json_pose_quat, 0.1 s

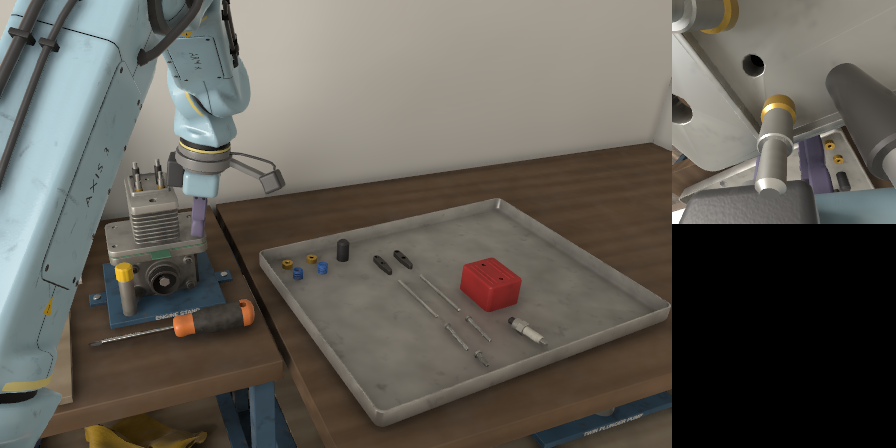R 537 -246 105, 4 14 -99, 97 -25 0, 9. Base. Camera -201 -146 507, 81 -33 -48, -36 -93 3
{"arm": {"position": [0.537, -0.246, 0.105], "rotation": [0.046, -0.789, -0.610, -0.058], "gripper": 0.009}, "base": [0.000, 0.000, 0.000]}

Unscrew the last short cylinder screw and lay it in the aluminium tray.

{"arm": {"position": [0.537, -0.247, 0.111], "rotation": [0.044, -0.790, -0.608, -0.059], "gripper": 0.000}}
